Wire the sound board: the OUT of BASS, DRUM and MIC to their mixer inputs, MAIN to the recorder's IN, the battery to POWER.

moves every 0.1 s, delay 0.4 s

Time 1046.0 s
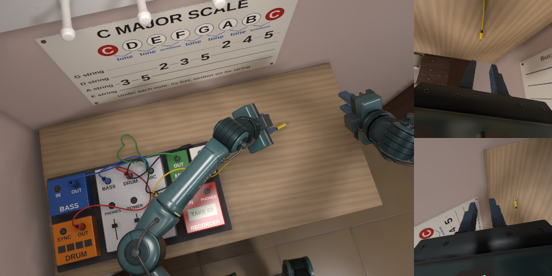C574 R583704332483571569528570435026e659671259 L540728323553576536456488589028e466686242

L501511501
hold
L499502500
hold
hold
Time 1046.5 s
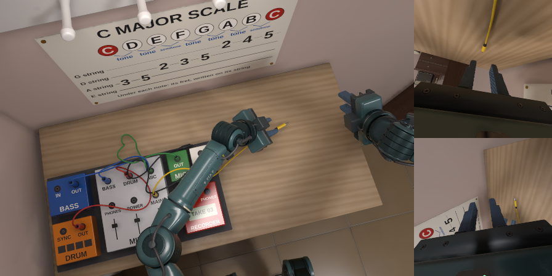C574 R583704332483571569528570435026e659671259 L545745326562571533453500588028e473700243

hold
L502502501
L505505502
L510511504500499500500
L514515506
L515517508
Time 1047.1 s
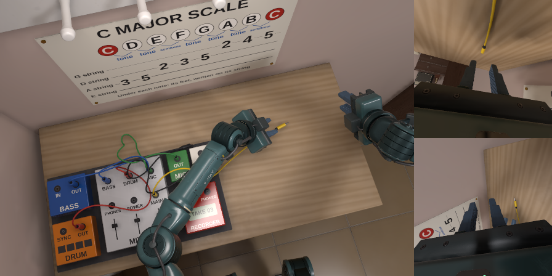C574 R583704332483571569528570435026e659671259 L545746326562571533453500588028e473701243

L514517508500499499500
L511516506
L508514504
L505512503
L502509502
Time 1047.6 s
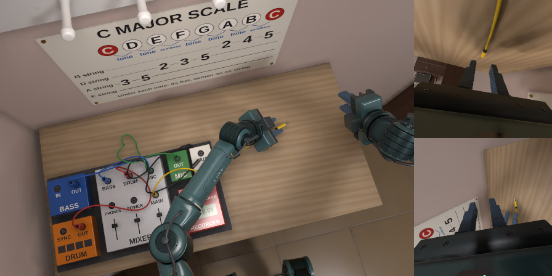C574 R583704332483571569528570435026e659671259 L550752329562571534452500588028e481704245

L500505501
L500503500
hold
hold
hold
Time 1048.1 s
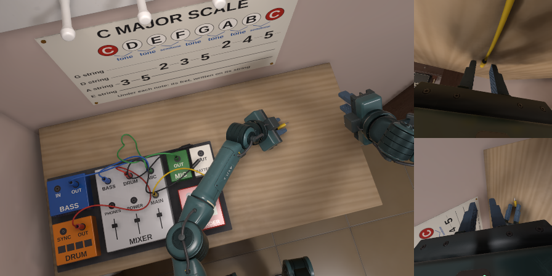C574 R583704332483571569528570435026e659671259 L554759331562571534451500587028e488708245

L500501500
L500502500
hold
hold
L500501500500500500472
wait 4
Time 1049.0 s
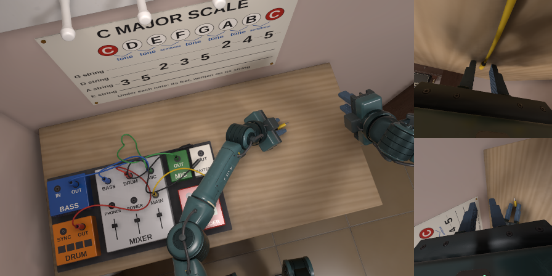C574 R583704332483570569528570435026e659671259 L554760331562570535451500587028e488708245

hold
hold
L499496497500500501500
L498491493501500502500
L495482488502501503500
L493475482502502503500
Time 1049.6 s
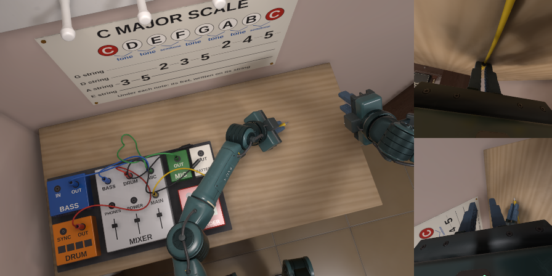C574 R583704332483570569528570435026e659671259 L554760331562570535451500587008e488708245

L492471475502502505500e466471496
L492470468503502508500e466466494
L493471463505504512500
L495473460506505516500
L496476457507506518500
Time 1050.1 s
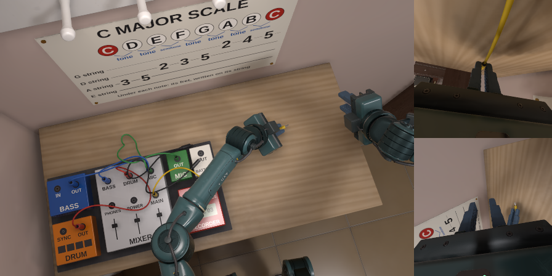C574 R583704332483570569528570435026e659671259 L552753326560572536452496588008e478703244

L497478455507507520500
L496480455506507521500
L494483456505508522500
L491487456504509524500
L489490457503509525500
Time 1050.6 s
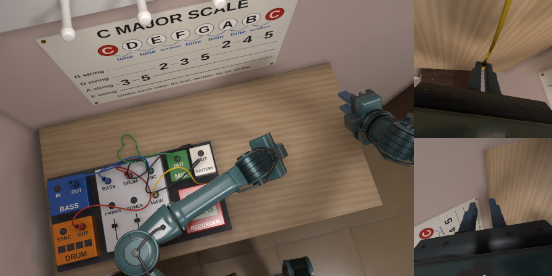C574 R583704332483571569528570435026e659671259 L549737306544580540462476589008e464683240

L488492458503510526500
L486493460502510527500e521467498
Re500497499 L481494467500510526500e520470497
L475497474499510526500
L467500483497510527500
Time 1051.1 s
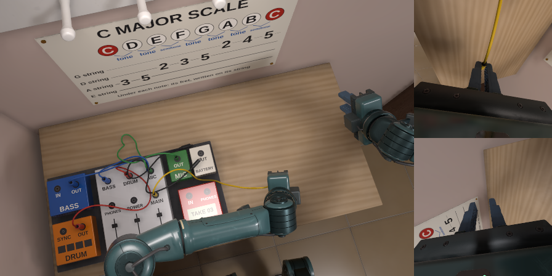C574 R583704332483571569528570435026e659671259 L545728281514589544491457590008e465665238

L461502490495509527500
L460503495494508525500
L459504498495508524500
L459505501495507521500
L461507505496505516500
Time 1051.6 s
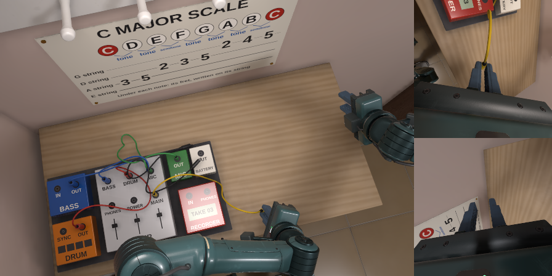C574 R583704332483570569528570435026e659671259 L532726265479587545530462587008e474651236

L463510509497504512500
L466511511497503509500e490501495
L468512512497502507500e490503496
L470511513498501506500
L474511513499501504500
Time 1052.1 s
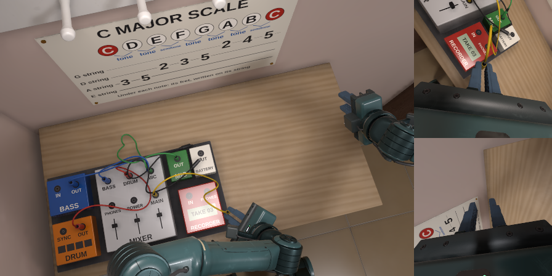C574 R583704332483570569528570435026e659671259 L510728264451577542553488584008e472648234

L479509512499501503500
L485507510
L489506509
L493504506
L496502504e494507499
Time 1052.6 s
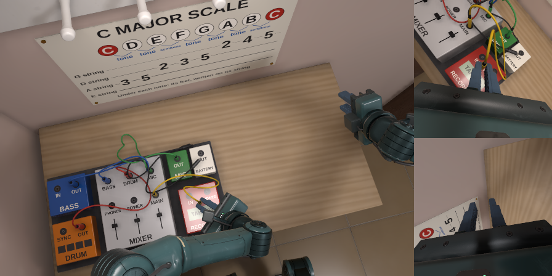C574 R583704332483570569528570435026e659671259 L492735271443572540557499582008e465651232

L498501502e495508500
hold
hold
hold
L499502501
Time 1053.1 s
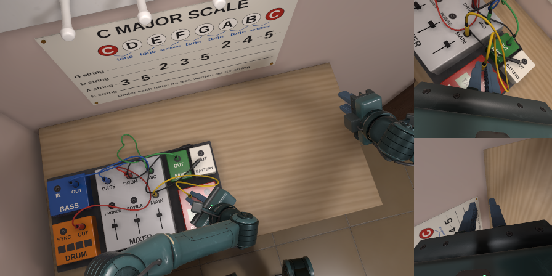C574 R583704332483571569528570435026e659671259 L487738275442571540557500582008e462654232

L498503502
L498505503
L499506502
L500507501
L500507500e496510502
L500506500e495513502
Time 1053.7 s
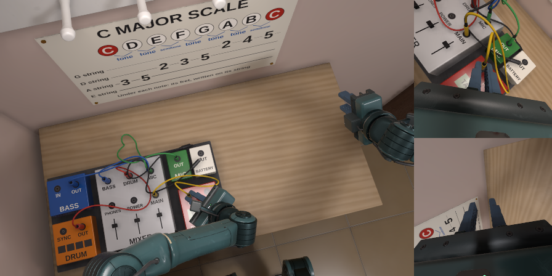C574 R583704332483570569528570435026e659671259 L486739276442571540557500582008e461655232

L500505500e494511501
L500504500500500499500
hold
hold
L500506500
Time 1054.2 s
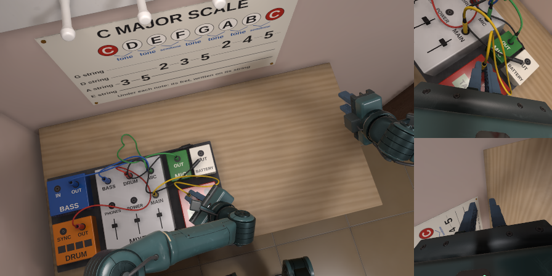C574 R583704332483571569528570435026e659671259 L486742276442571540557500582008e460659233

L501509500499500499500
L501512499498500498500
L502515499498500497500
L502517499
L502517499497501496500
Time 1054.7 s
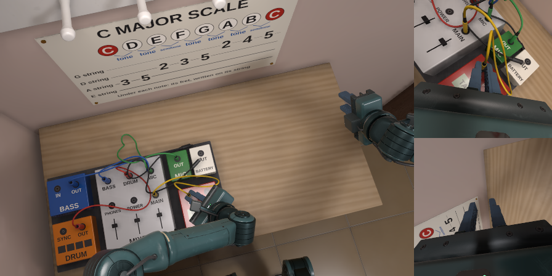C574 R583704332483570569528571435026e659671259 L486742276442571540557500582008e459661233

L501515499
L501512499
hold
hold
L501505499499500499510
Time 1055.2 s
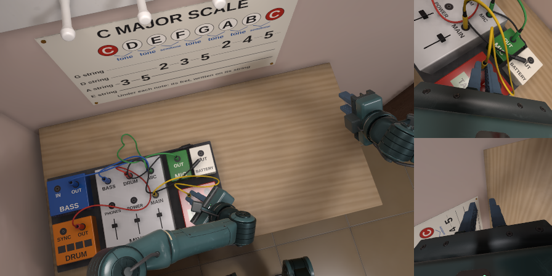C574 R583704331483570569528571435026e659671259 L486745276442571540556500583010e460663234

L500500500500500500506
R500500501
L499497500
L499496501
L498494502
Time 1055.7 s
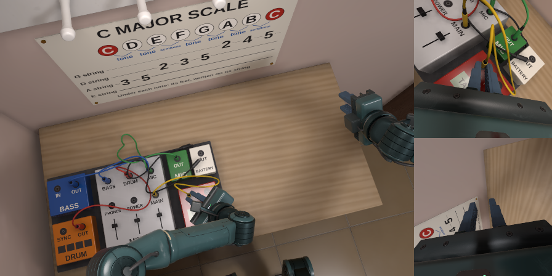C574 R583704332483570569528570435026e659671259 L486747276442572540557500582014e460663234

hold
hold
L500500500
hold
L500500500500500500485
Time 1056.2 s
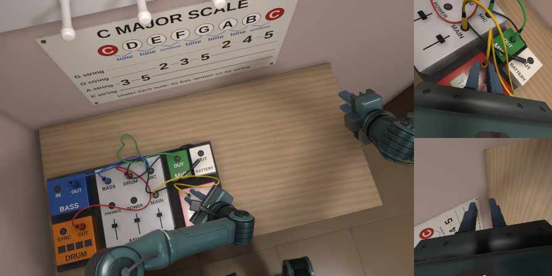C574 R583704332483570569528570435026e659671259 L485744276442571540557500582015e459662233

hold
hold
hold
hold
L500500500
hold
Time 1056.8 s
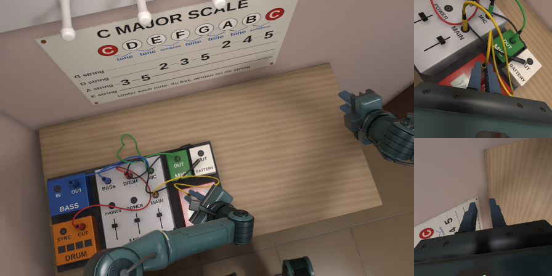C574 R583704332483571569528570435026e659671259 L485744276442571540557500582009e459662233

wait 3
L500502500
L500505500
L501509499
L501514499
L501516499
L502517499
hold
L502516499497501497500
hold
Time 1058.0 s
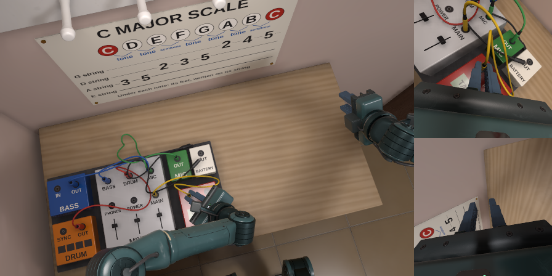C574 R583703331483570569528571435026e659671259 L485744276441569541556499583009e460663234

hold
L501511499497501497500
L501507499
L501503499498501498500
L501500500499501499500
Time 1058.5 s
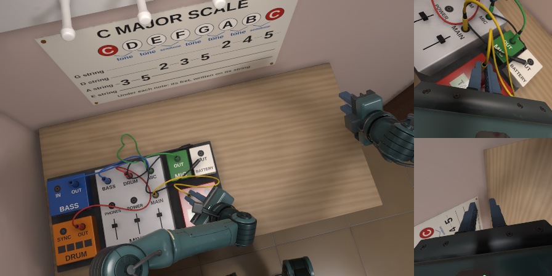C574 R583704331483570569528571435026e659671259 L485745276439568542556499583009e461663235

L501499500
L501499500500500500500
hold
hold
L501499499500500500519
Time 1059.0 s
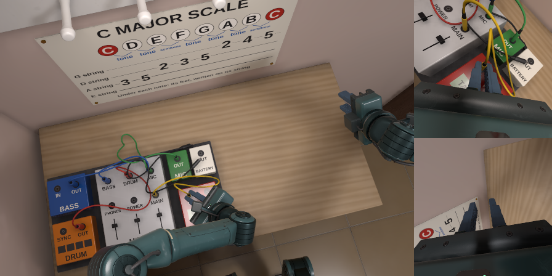C574 R583704332483571569528570435026e659671259 L485745276440569541557500582009e460663235

hold
L500499500
hold
hold
hold
hold
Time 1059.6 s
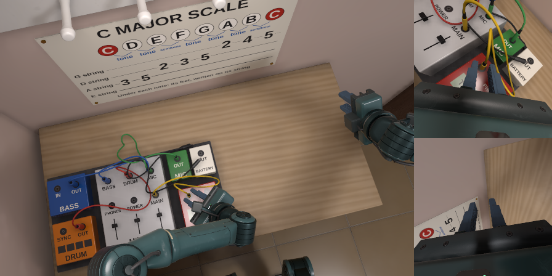C574 R583704332483570569528570435026e659671259 L485745276440569541557500582025e460663234

hold
L501499499
L503497498
L506492496
L508487494
L511480492
L514474490
L514470490501500499500
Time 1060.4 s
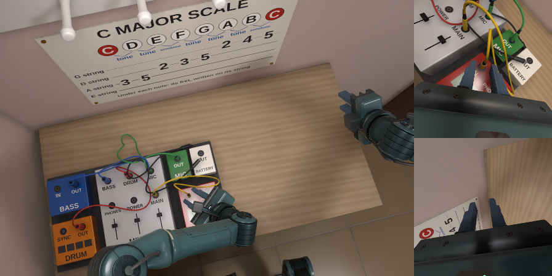C574 R583704332483571569528570435026e659671259 L486744276440569541557500582028e460662234

L512468491501499497500
L509472494502498493500
L507479497504497488500
L503486502506495483500e478497481
L499493506507494479500e471503477
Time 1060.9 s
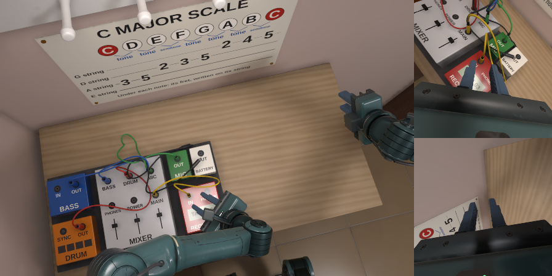C574 R583704332483570569528570435026e659671259 L493730271441569542557498582028e462655233

L496497509506493477500
L494498511505493476500
L493499513504493475500
L491499514503492475500
L490500515502491476500
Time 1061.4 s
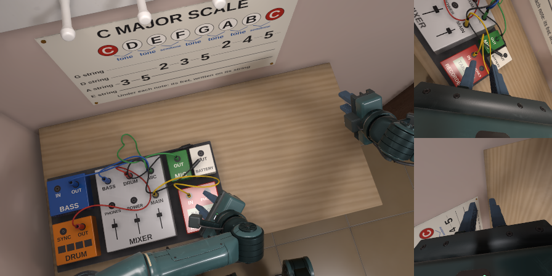C574 R583704332483570569528570435026e659671259 L495721272460580545545475585028e452652223

L490501515500492476500
L489502516499492475500
L488503516498491476500
L489504516497491476500e491513487
L489506516496492476500
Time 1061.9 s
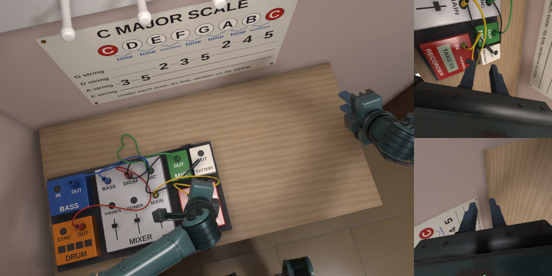C574 R583704332483570569528570435026e659671259 L490721279493589546514455588028e436662209

L489507515494492477500
L491508513492492477500
L493510511492493477500
L494512510491493477500
L495513508491494480500
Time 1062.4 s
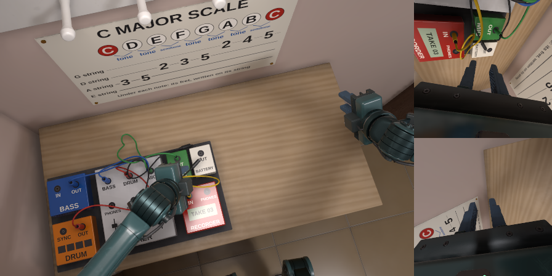C574 R583704332483570569528570435026e659671259 L484724288527587542479462590028e430671201

L496514506492495484500
L498512504494496488500
L499510502496498493500
L500506501498500497500
hold
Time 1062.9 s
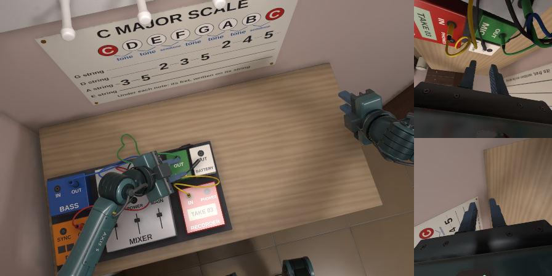C574 R583704332483571569528570435026e659671259 L480730293556576534457491590028e429681202

L500501500
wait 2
L502503501
L505506502
L509512504
L513517506
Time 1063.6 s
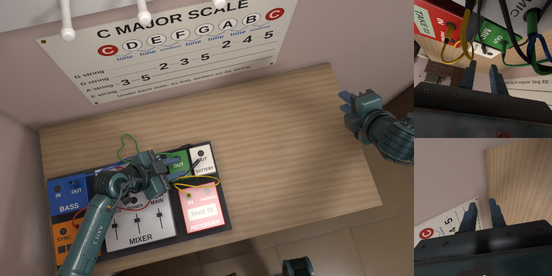C574 R583704332483570569528570435026e659671259 L480734294562572532454500589028e430685204

L514519507
L514519507
L512517505
L509515504
L505512503
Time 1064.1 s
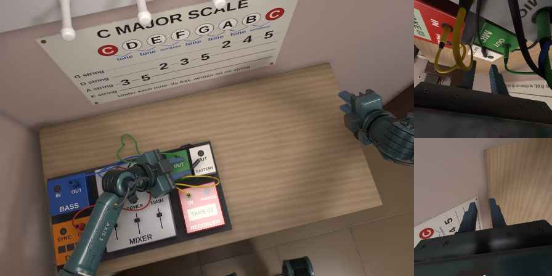C574 R583704332483570569528570435026e659671259 L484739296562572532454500589028e431687206

L503509501
L501506500
L500504500
hold
hold
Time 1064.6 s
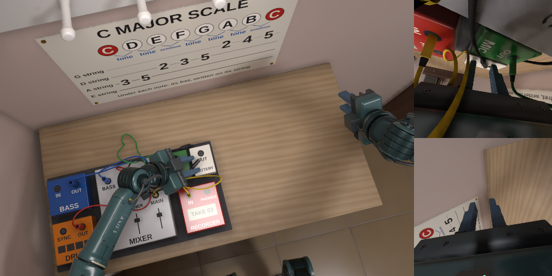C574 R583704332483570569528570435026e659671259 L489748298562572532455500589028e434691211

L500503500500500501472e500497500
L500502500e500496501
hold
L499502501500499500500
hold
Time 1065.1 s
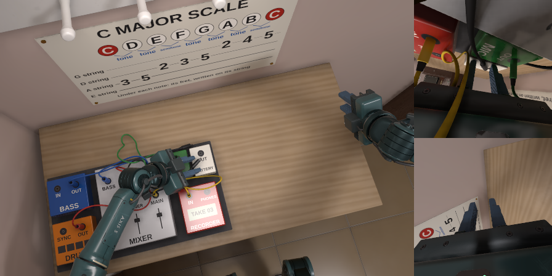C574 R583704332483570569528570435026e659671259 L489749298562572532454500589028e434691211

hold
hold
L498498500500500501500
L496494500501500502500
L495486498503501504500
L493481496504502507500
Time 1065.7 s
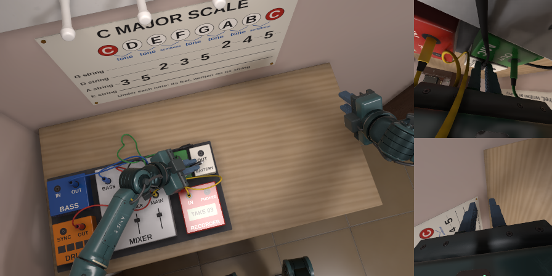C574 R583704332483570569528570435026e659671259 L490749298562572532454500589010e434690211

L492479495505504511500
L491478495506505516500
L491479494507507520500
L492482493508508522500
L492483493508508523500
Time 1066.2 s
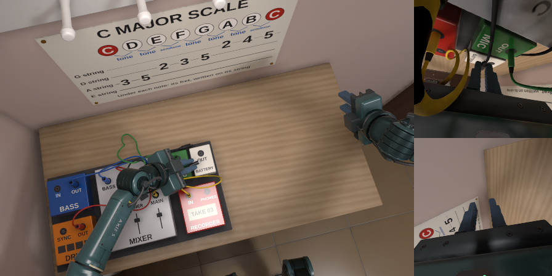C574 R583704332483570569528570435026e659671259 L487743297558574534456494589010e433687209

L492484493508508524500e502477497
L491486492506509524500
L491487490504509524500
L490490489502509525500
L490490489501509525500
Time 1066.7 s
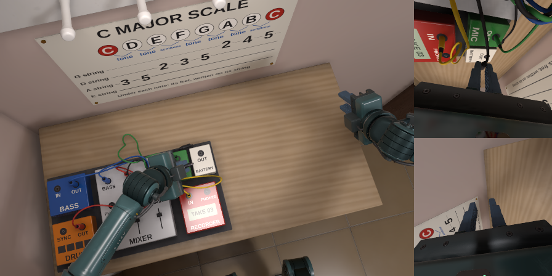C574 R583704332483570569528570435026e659671259 L482732294532586539476467591010e432675206

L490490489500509525500
L489490489499509525500
L487492488498509525500e507483503
L486493486498509525500
L483495484496509525500
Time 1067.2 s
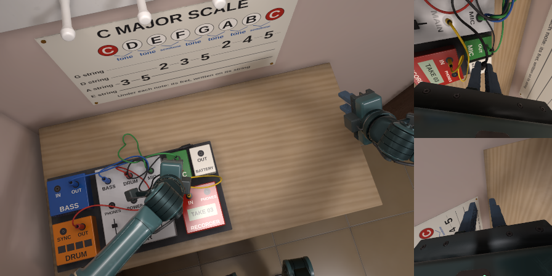C574 R583704332483571569528570435026e659671259 L477725289497590543511457590010e434665206

L480498482495508524500
L478502481494506522500
L477505482494505520500
L476509484495504515500e494507494
L475513486497503510500e488517489
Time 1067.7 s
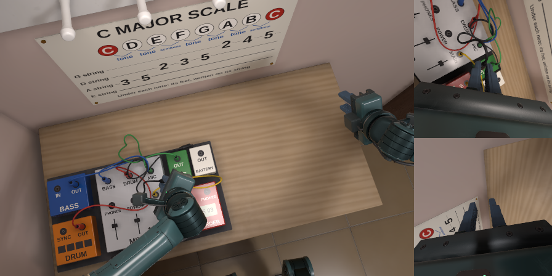C574 R583704332483570569528570435026e659671259 L470721281463582544544474586010e437658207

L476518490499501505500e484525486
L478520494e487524487
L484520497
L490519500
L494517502
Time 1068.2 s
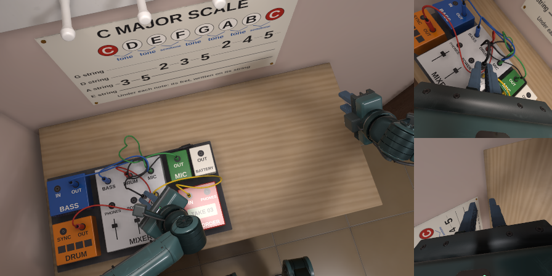C574 R583704332483571569528570435026e659671259 L457724272442570541557499582010e434660204

L496514502e499510502
L498509502e498510500
L499505501e498507499
Le499506500
hold
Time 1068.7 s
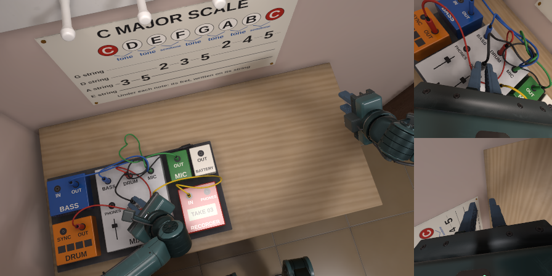C574 R583704332483570569528570435026e659671259 L449735271441570541557500582010e430669200

hold
hold
L498500502
L497501504
L497503504499500500500
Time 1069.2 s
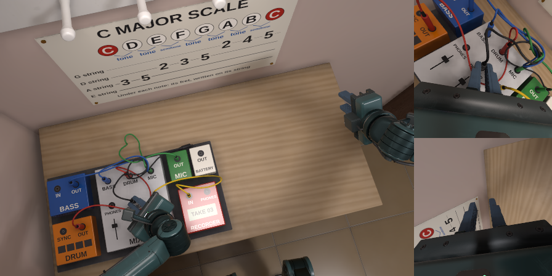C574 R583704332483570569528570435026e659671259 L448737271441570541557499582010e429673200

L498504503
L499506501
L500507500
L500507500
L500506500
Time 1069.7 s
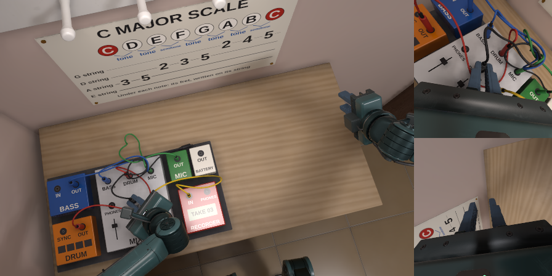C574 R583704332483571569528570435026e659671259 L447738272441570541557500582010e430673201

L500506500
hold
hold
L500506500
L500509500
